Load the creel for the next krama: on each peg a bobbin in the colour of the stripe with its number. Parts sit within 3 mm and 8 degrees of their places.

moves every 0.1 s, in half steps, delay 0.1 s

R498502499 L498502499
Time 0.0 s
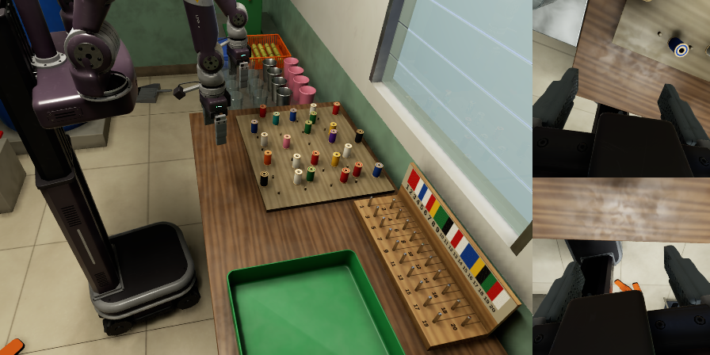C543 R471664468501600500543500410094e452540465 L482672559500600500543500410094e435564554

B499500504
B498499513
B496497525
B494496537
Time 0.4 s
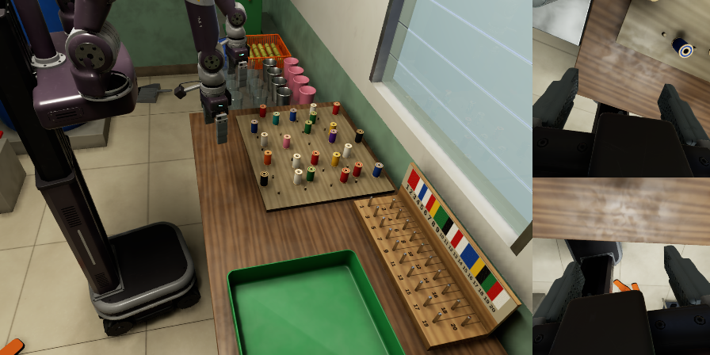C543 R472664472500600500547500412094e452540467 L478672564500600500548500412094e432564555

B491495549
B490494559
B489493567
B488493572
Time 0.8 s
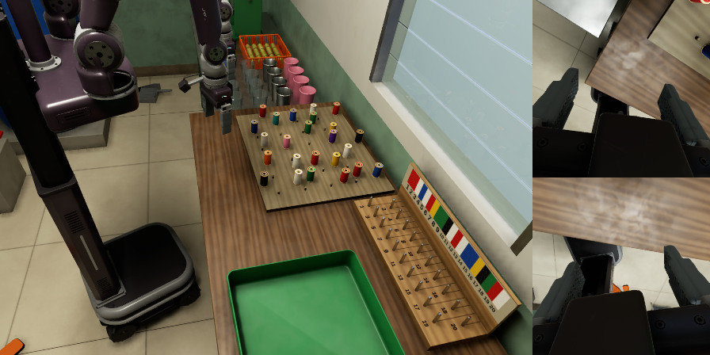C543 R471664486500600500563500422094e453540477 L460672578500600500563500422094e418564561

R498500499 L498500499 B487493575
B487492576
B488492575
B488492571
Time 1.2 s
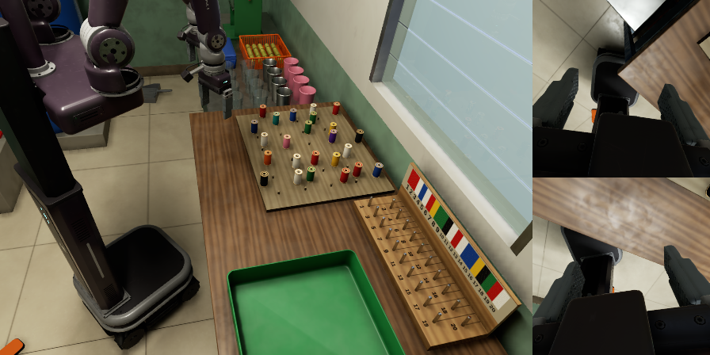C543 R467664502500600500577500436094e451540491 L438672589500600500577500436094e399564564

B489493567
B490494559
B492495549
B493496538
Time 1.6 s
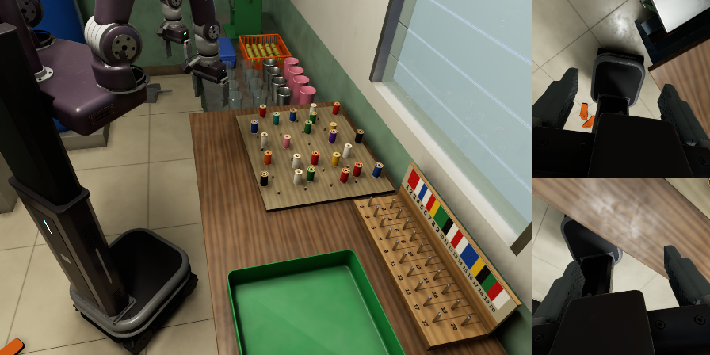C543 R462664515500600500587500451094e448540501 L417672596500600500587500451094e383564564

B496498526
B498499514
B499499508
B499497512
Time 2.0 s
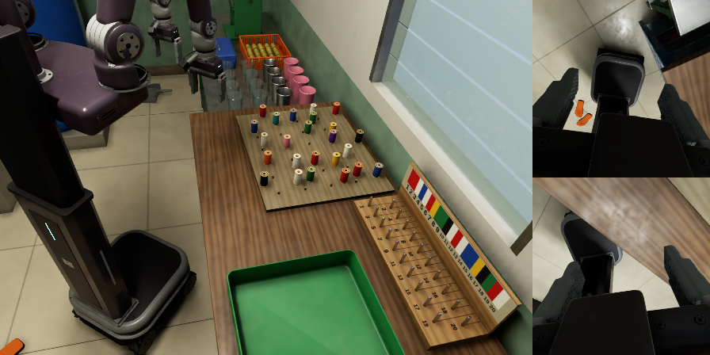C543 R460664519500600500590500456094e447540504 L411672597500600500590500456094e378564563

B498493524
B497490538
B496487549
B495485558
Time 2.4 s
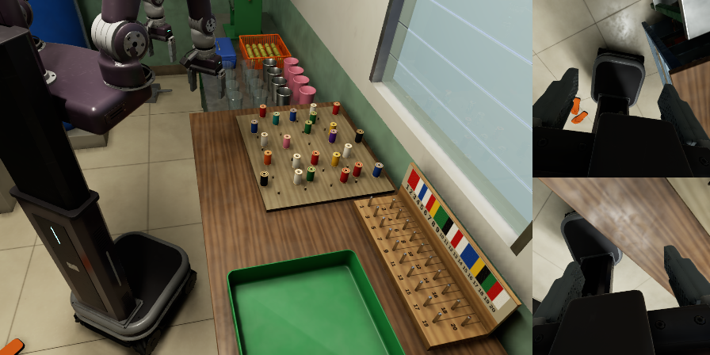C543 R458664527500600500595500468094e446540510 L399672598500600500595500468094e372564561

B495483565
B495481572
B495480575
B495479577
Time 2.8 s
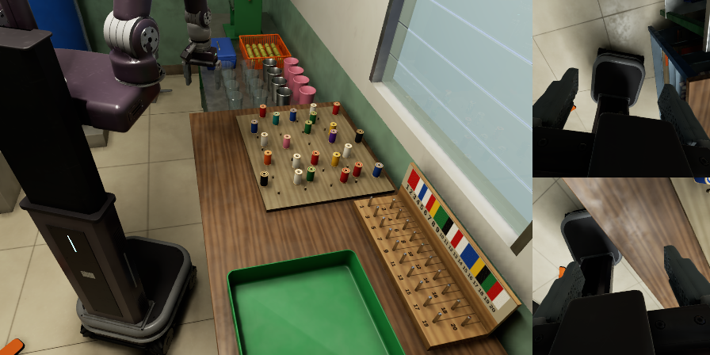C543 R452664539500600500599500486094e444540521 L381672598500600500599500486094e360564556

B495480576
B495481572
B495482567
B496484559
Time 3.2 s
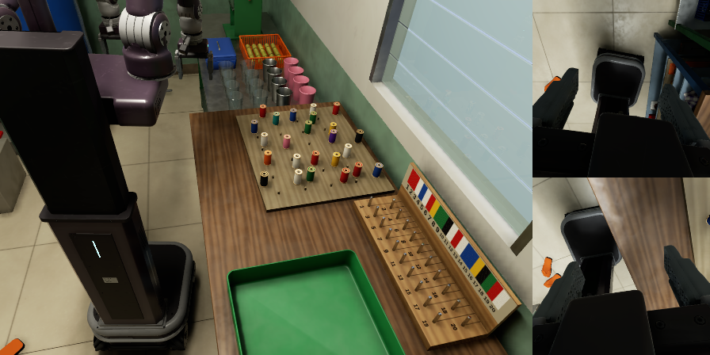C543 R443664551500600500600500508094e439540532 L361672593500600500600500508094e350564548

B496487550
B497490540
B498493528
B499496515
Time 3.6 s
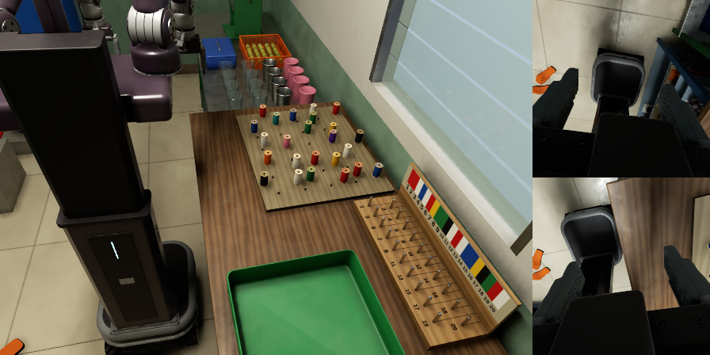C543 R437664557500600500598500521094e435540538 L350672588500600500598500521094e345564542

hold
hold
hold
hold
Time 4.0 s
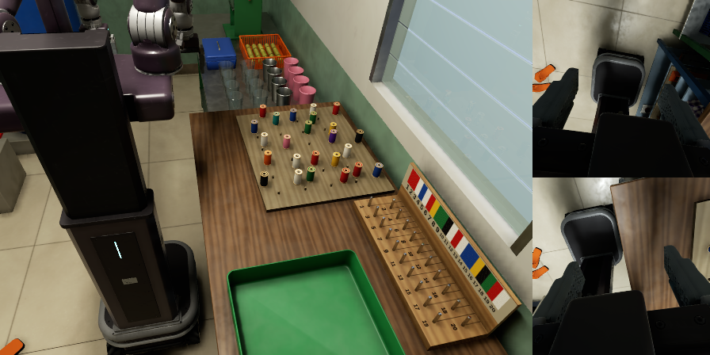C543 R437664557500600500598500521094e435540538 L350672588500600500598500521094e345564542

R501484498500500500460
R506470500500502500460
R531478502502514501460
R557494503502524501473
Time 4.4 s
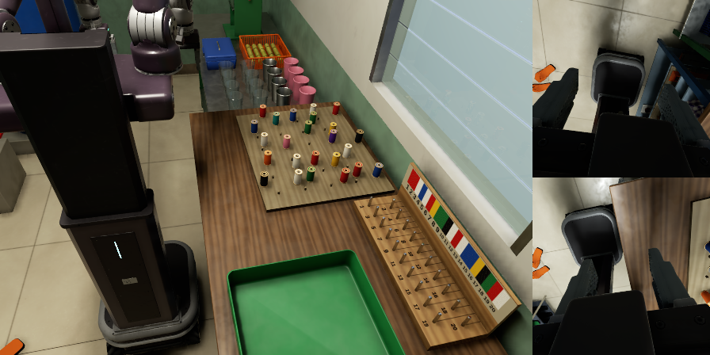C543 R439659557500600501599500517053e437537534 L350672588500600500598500521094e345564542

R577500508502532499500
R586502510505536497500
R591502509507536496500
R593502510509536496500
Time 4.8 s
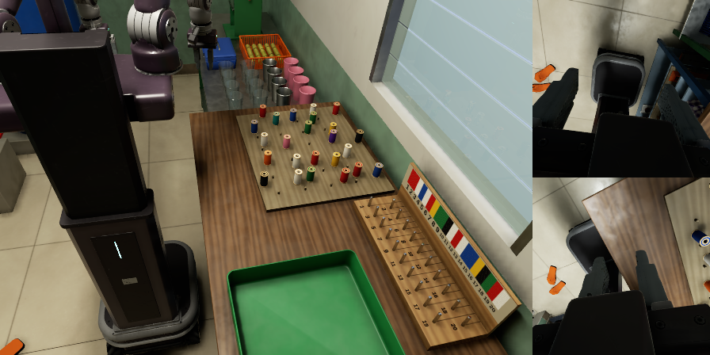C543 R457659560501600504600499492034e448538533 L350672588500600500598500521094e345564542

R596500511510536494500
R599500509510534492500
R601502510513532491500
R603502510515532490500
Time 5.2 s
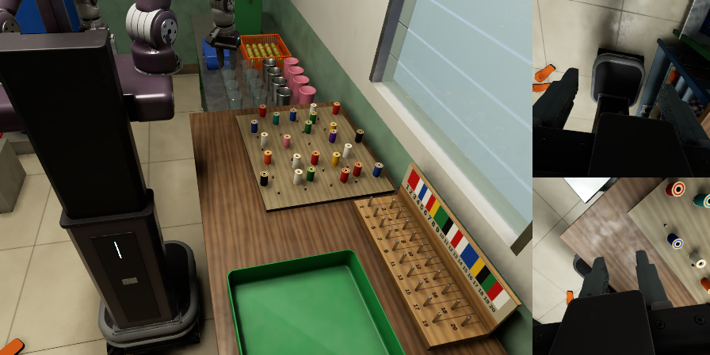C543 R478659563506599511594498467034e458540531 L350672588500600500598500521094e345564542

R605502511516532488500
R607502511516532488500
R609500510518530488500
R615500512518530486500
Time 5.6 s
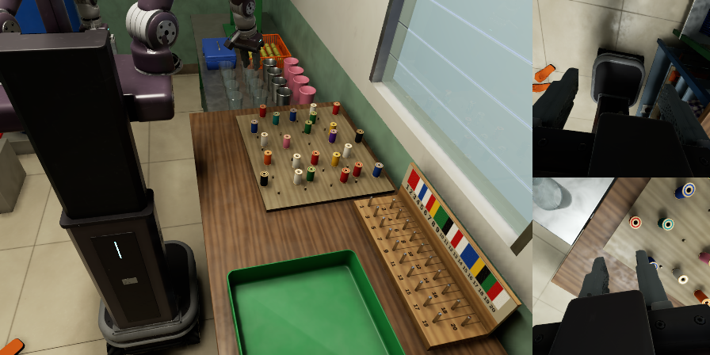C543 R501659566517596520584496446034e468543529 L350672588500600500598500521094e345564542

R615500512517528484500
R615500512517526484500
R613500509517524484500
R613500509517522484500
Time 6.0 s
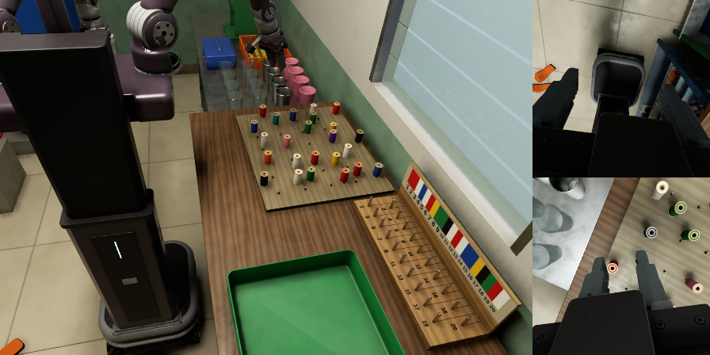C543 R525659569531591527571496430034e477549528 L350672588500600500598500521094e345564542

R615500510517522484500
R613500509516520486500
R613500509514518487500
R611500509511516488500
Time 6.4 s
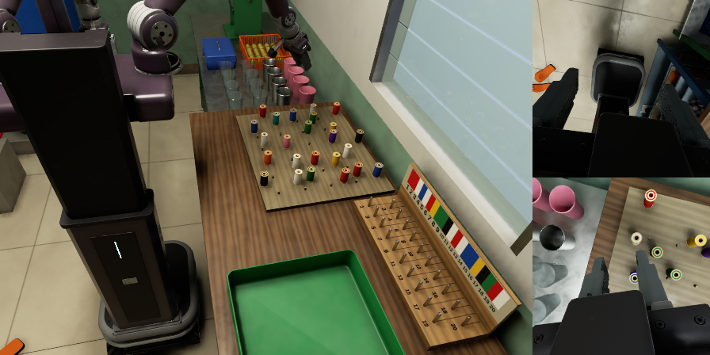C543 R552659572545584531559498419034e486558528 L350672588500600500598500521094e345563542

R611500509511514488500
R608500508509512490500
R603500509506512491500
R591500509505510495500
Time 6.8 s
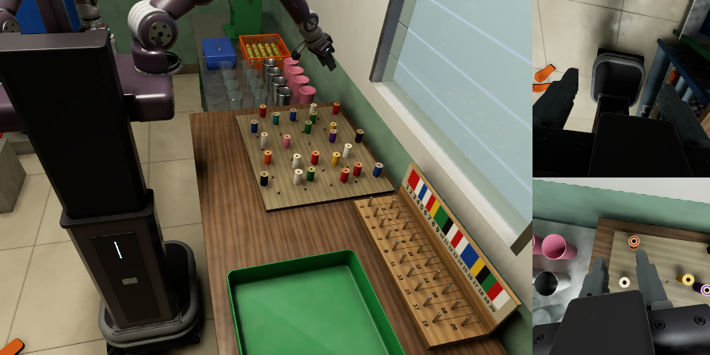C543 R572659574551580531552500414034e495571528 L350672588500600500598500521094e345563542

R569500506503506497500
R547500504
R522498502
hold
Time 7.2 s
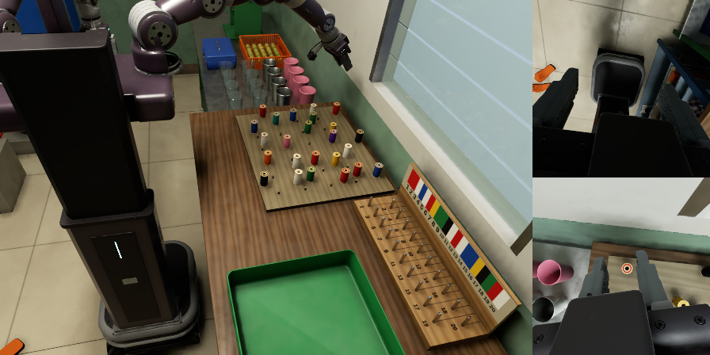C543 R583659575553579530550500413034e499581528 L350672588500600500598500521094e345564542

R499500498
hold
hold
hold
hold
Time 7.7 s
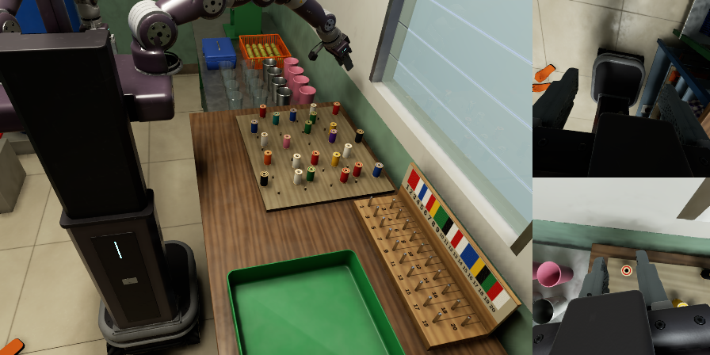C543 R583659575553579530550500413034e499581528 L350672588500600500598500521094e345564542

hold
R497500497
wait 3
R498502499 L499504498
R498512499e501510502 L499514498e500512500
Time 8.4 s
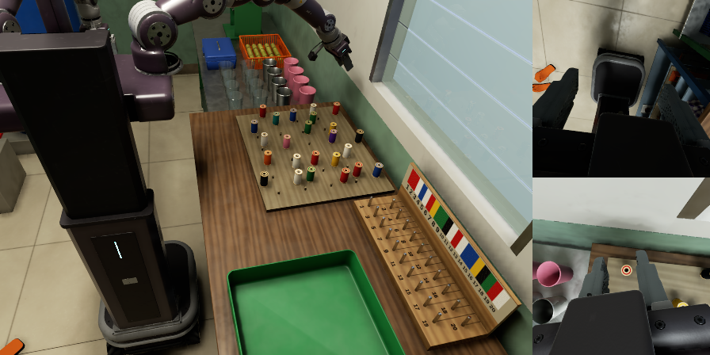C543 R583659575553579530550500413034e499581528 L350672588500600500598500521094e345564542

R499526498e501522502 L499528498e500526500
R499540498e502536501 L498540499e499538502
R499542498e499540502 L498544499e499540502
R498542499e499540502 L499542498e499538502
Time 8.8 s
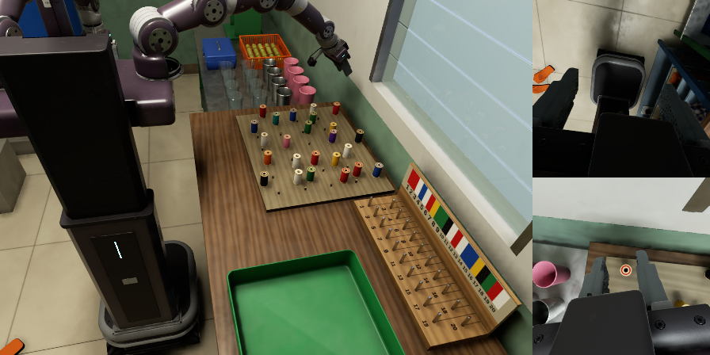C543 R583667575553579530550500413034e499588528 L350680588500600500598500521094e345571542

R498532499e499532502 L499534498e500532500
R499528498e498528499 L498530499e500528500
R497528497e498528499 L499530498e500528500
R499530498e500530500 L499530498e500530500
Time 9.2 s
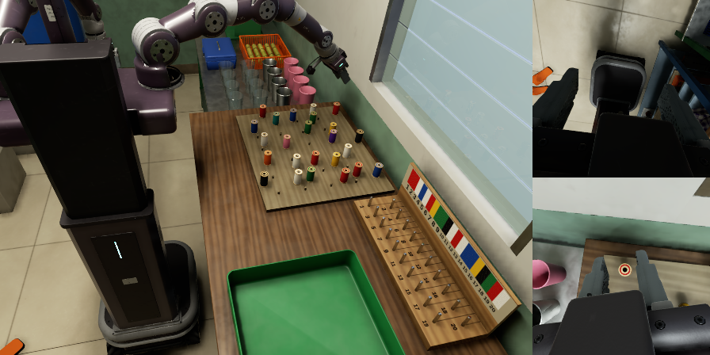C543 R583674575553579530550500413034e499595528 L350687588500600500598500521094e345578542

R499528498e500530500 L498530499e501530498
R499534498e500534500 L498534499e500534500
R499530498e500532500 L499532498e500532500
R499532498e500532500 L499532498e500532500
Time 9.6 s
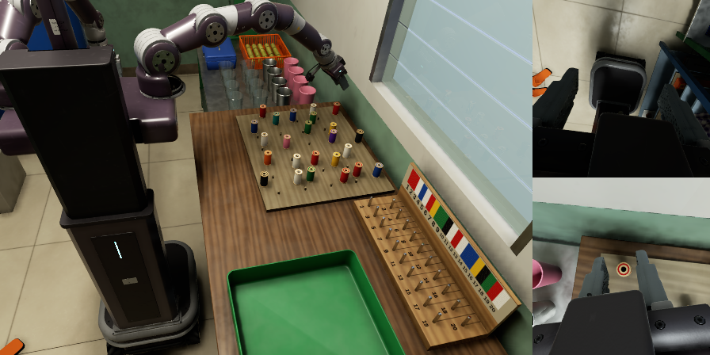C543 R583681575553579530550500413034e500602528 L350694588500600500598500521094e345585542

R498530499e500530500 L499532498e500532500
R498532499e499532502 L499534498e500532500
R499530498e498530499 L498532499e500530500
R499530498e498530499 L498532499e500532500
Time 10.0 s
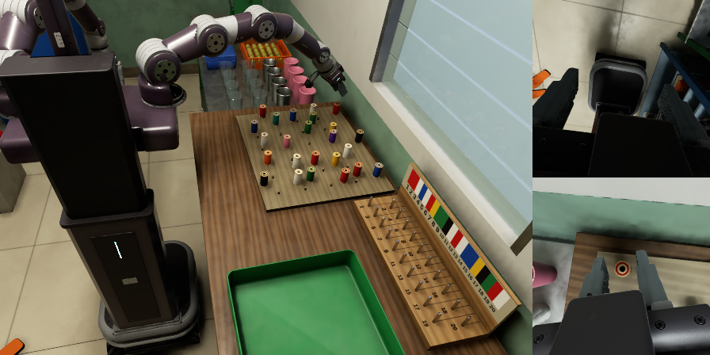C543 R583689575553579530550500413034e500609528 L350701588500600500598500521094e345592542

R499530498e498532499 L497532497e500532500
R499530498e498530499 L499530498e499530498
R499522498e498524499 L499524498e499526496
hold
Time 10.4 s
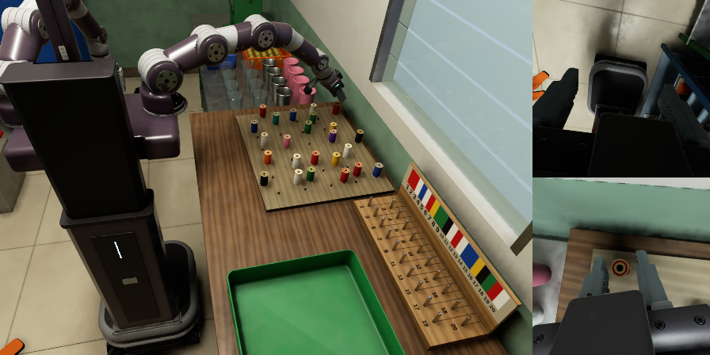C543 R583694575553579530550500413034e499615528 L350706588500600500598500521094e345598542

hold
hold
hold
hold
R500510506501500498500
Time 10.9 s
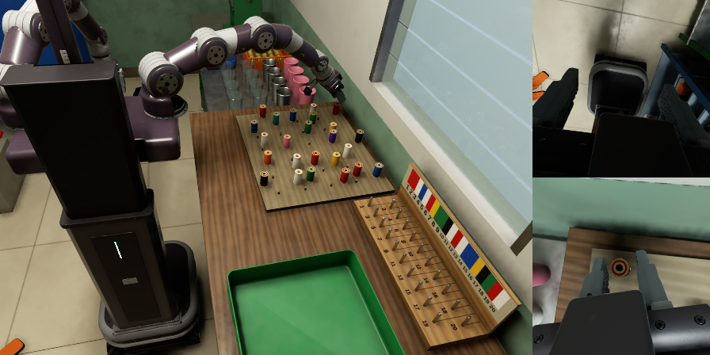C543 R583694575553579530550500413034e499615528 L350707588500600500598500521094e345598542

R503520513501500496500
R501538511
R499548504500500500500
R498546499
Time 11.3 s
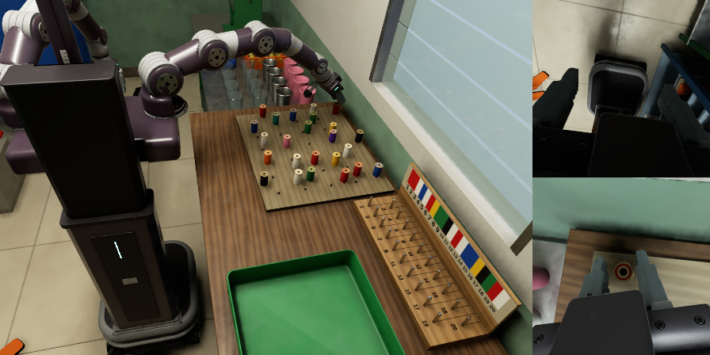C543 R584701577554579530549500413034e500623529 L350707588500600500598500521094e345598542

R499532498
R499516498
hold
hold
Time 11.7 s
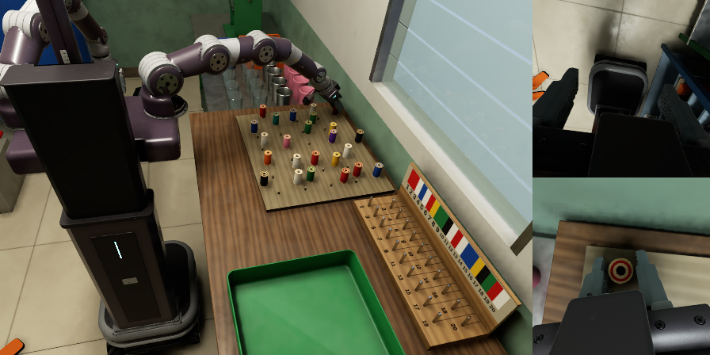C543 R584706577554579530549500413034e500627530 L350707588500600500598500521094e345598542

R498500499500500500487
R498500499
hold
hold
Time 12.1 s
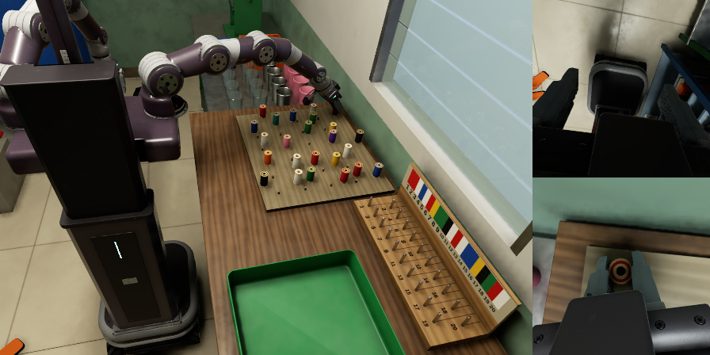C543 R584706578554579530549500413025e500627530 L350707588500600500598500521094e345598542

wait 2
R499488498
R499476498
R499462498
R497452497
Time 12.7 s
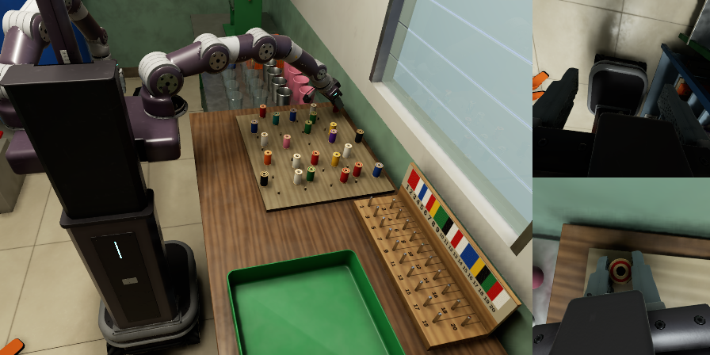C543 R584701577554578530549500413025e500623529 L350707588500600500598500521094e345598542

R499436489500502500500
R500430475499504502500
R501440449499506502500
R502458422500510500500
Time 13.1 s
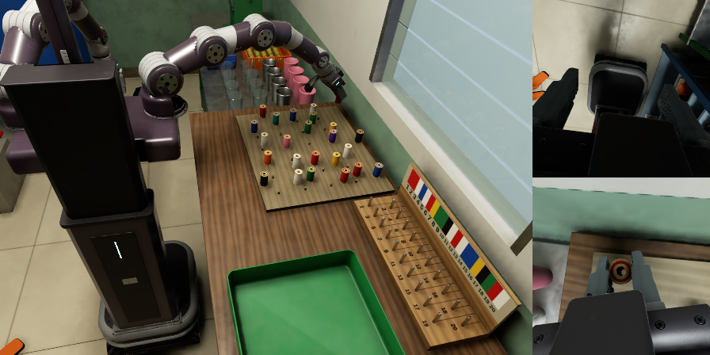C543 R584686570555579529546500411025e499610526 L350707588500600500598500521094e345598542

R505480402498512499500
R506494390496514501500
R505500386496514501500
R505502386496514501500
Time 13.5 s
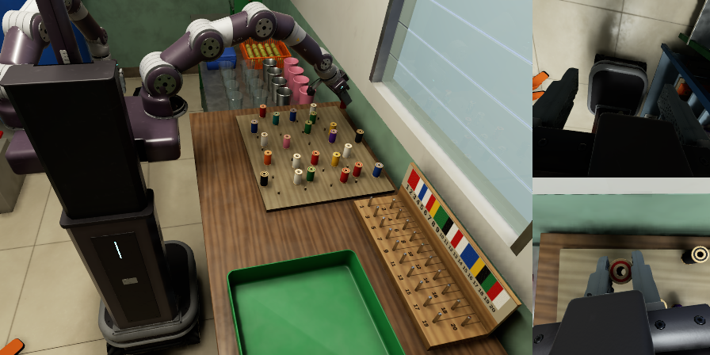C543 R585684550557579522539498408025e499600516 L350707588500600500598500521094e345598542

R504502383494514500500
R506502384493514502500
R506502384493514502500
R506500384493514502500
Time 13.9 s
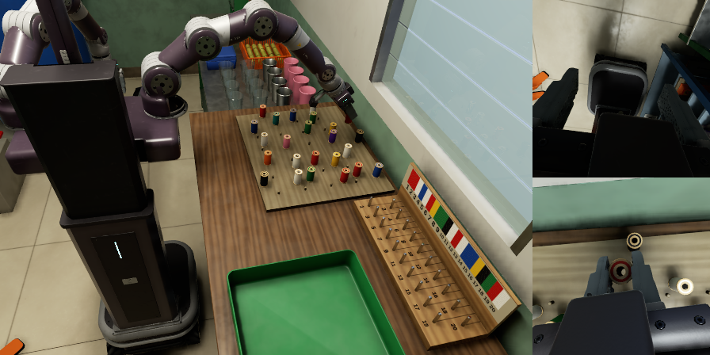C543 R587685523558581512528494404025e500596506 L350707588500600500598500521094e345598542

R506500384493514502500
R505502386493512502500
R505502386493512502500
R504500383494514500500
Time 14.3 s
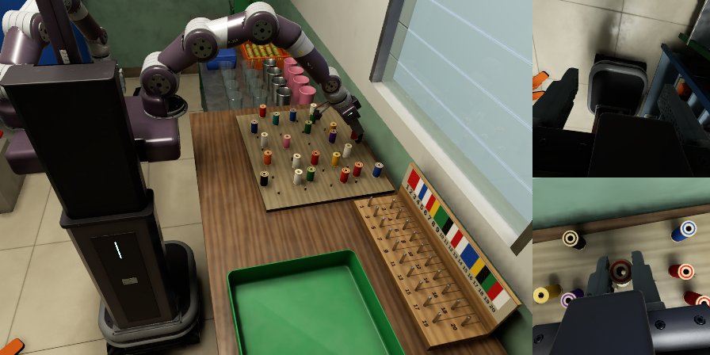C543 R588685499557582503519490402025e501595495 L350707588500600500598500521094e345598542

R503500385496514501500
R505500388497514503500
R505502386499512502500
R504502389504510499500
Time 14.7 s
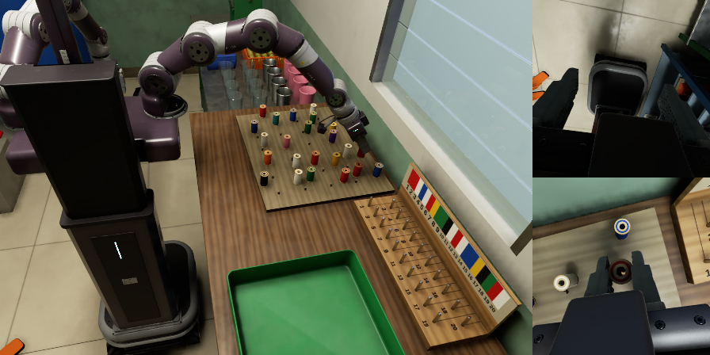C543 R590685477556583497511489401025e501597484 L350707588500600500598500521094e345598542

R504500389509508496500
R505500394512508493500
R504508400513508491500
R504512412508506492500
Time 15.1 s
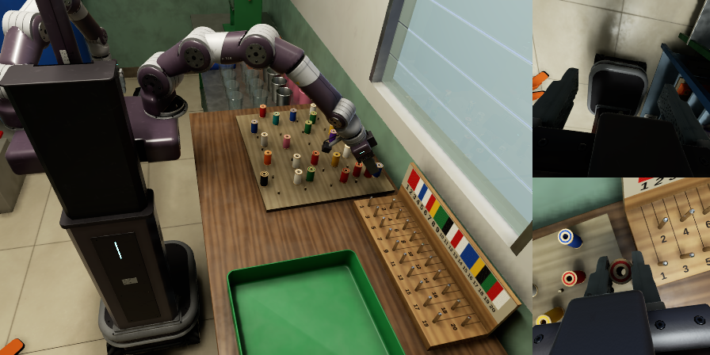C543 R591686454559581501505497400025e501602470 L350707588500600500598500521094e345598542

R503508433506506493500
R500506454
R500502475501502498500
hold
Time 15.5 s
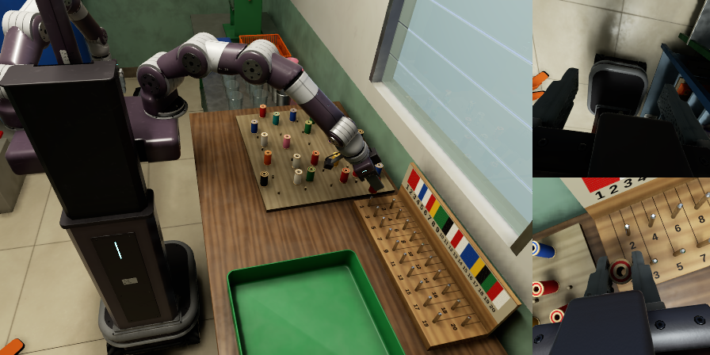C543 R592687444561579502502500400025e500607464 L350707588500600500598500521094e345598542

hold
R498500501
hold
R498506499
R498510499
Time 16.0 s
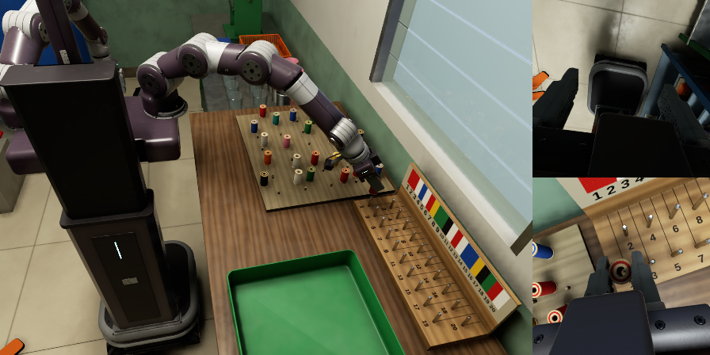C543 R592687444561579501502500400025e500607464 L350707588500600500598500521094e345598542

R498512499
R498512499
R498512499
R498510499
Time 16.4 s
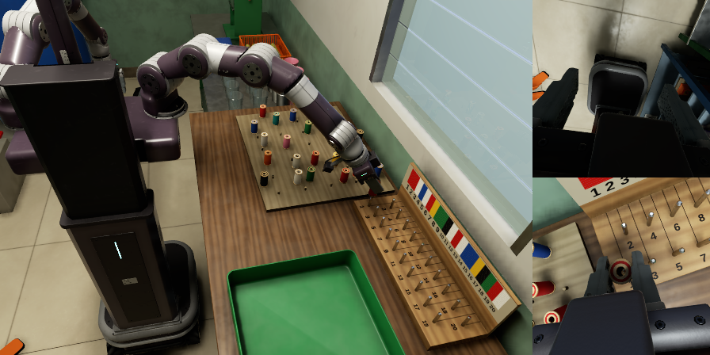C543 R592690444561579501502500400025e501609463 L350707588500600500598500521094e345598542

R498510499
R498510499
R498512499
R498512499
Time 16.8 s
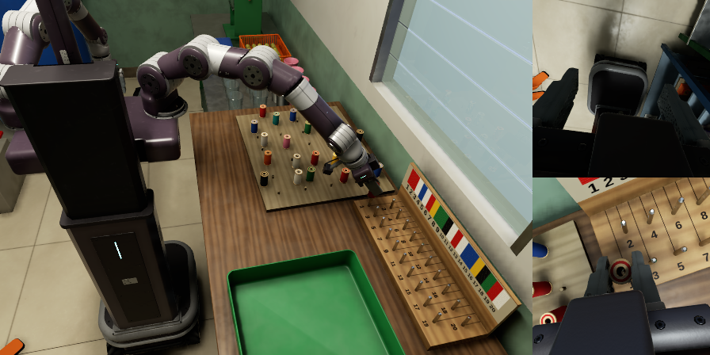C543 R592692444562579501502500400025e501610463 L350707588500600500598500521094e345598542

R498512501
R498516501500500500500
R498514499
R498512499
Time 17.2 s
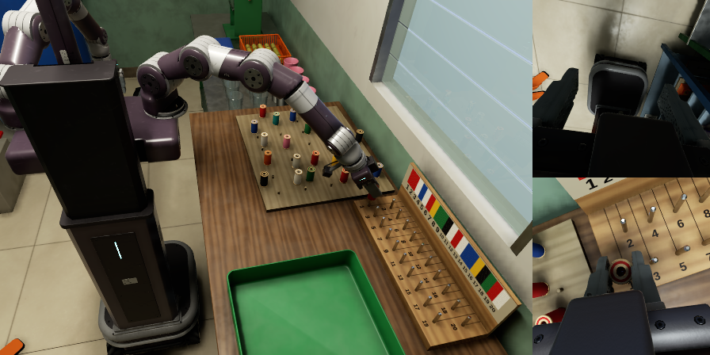C543 R592695444562579501502500400025e501612463 L350707588500600500598500521094e345598542

R498510499
R498512499
R498512499
R498512499
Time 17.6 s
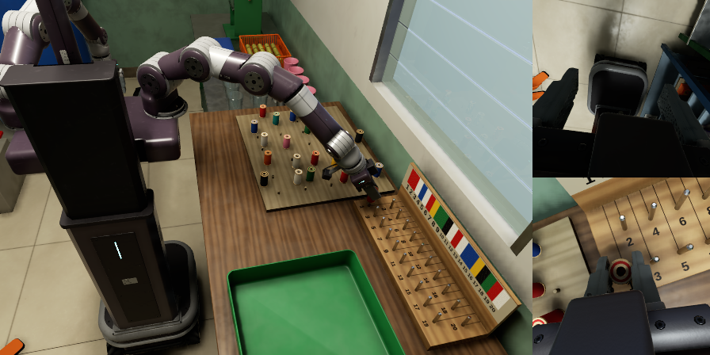C543 R592697444562579501502500400025e502614463 L350707588500600500598500521094e345598542

R498510499
R498512499
R496512501
R496512501
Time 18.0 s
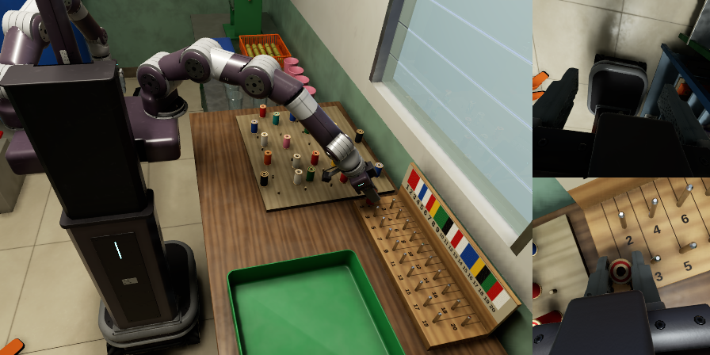C543 R592699444562578501502500400025e502616463 L350707588500600500598500521094e345598542

R496514501
R496514501
R496512501
hold
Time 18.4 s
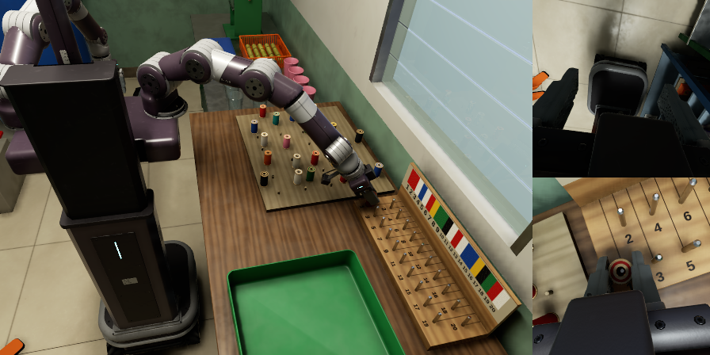C543 R592702444562578501502500400025e502618463 L350707588500600500598500521094e345598542

hold
R496502501500500500510
R496502501500500500504
hold
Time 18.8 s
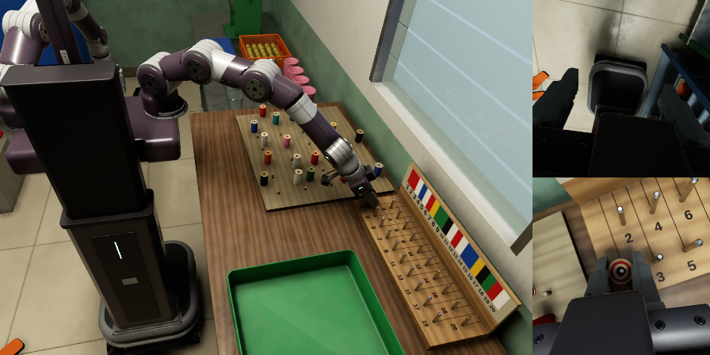C543 R592702444562578501502500400035e502618463 L350707588500600500598500521094e345598542

hold
hold
R498492499
R498482499
R498468499
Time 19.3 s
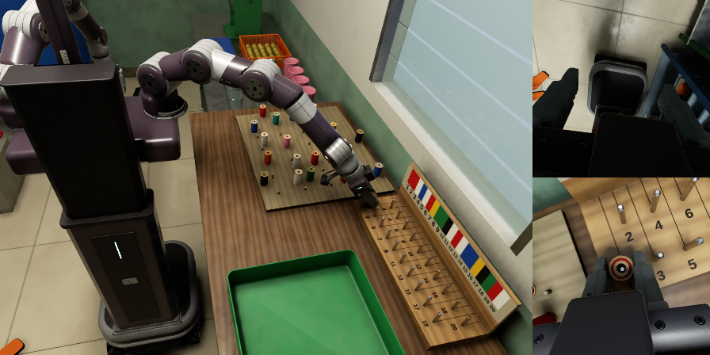C543 R592701444562578501502500400029e502617463 L350707588500600500598500521094e345598542

R498458499
R497454510499500502500
R493456527499496502505
R485470556498494508500
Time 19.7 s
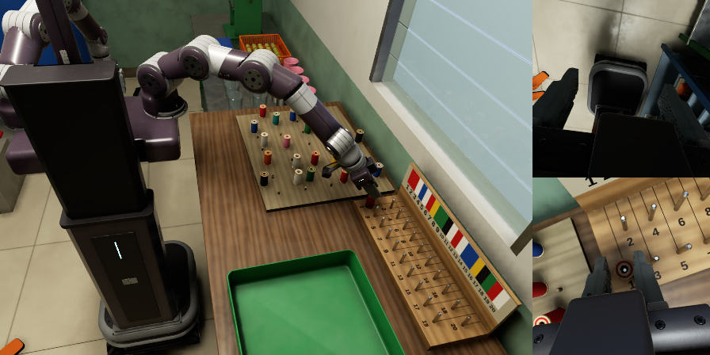C543 R591692445562579501503499400029e501608465 L350707588500600500598500521094e345598542

R477488581495492513500
R473496594492492516500
R473500596490494516500
R473502596489494512500
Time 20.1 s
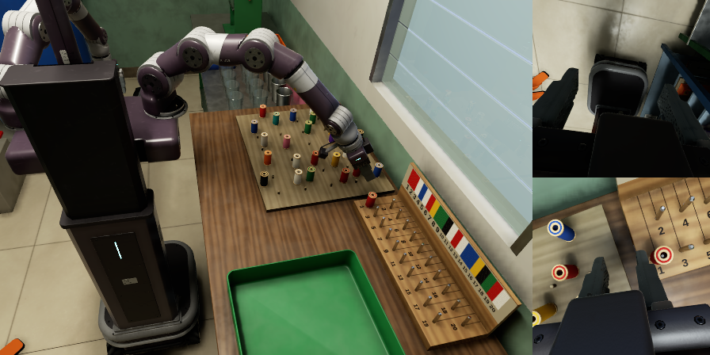C543 R587689463554584500508495400034e501599476 L350707588500600500598500521094e345598542

R474500601490492508500
R471502602495490505500
R473500603499488502500
R473502603502488501500
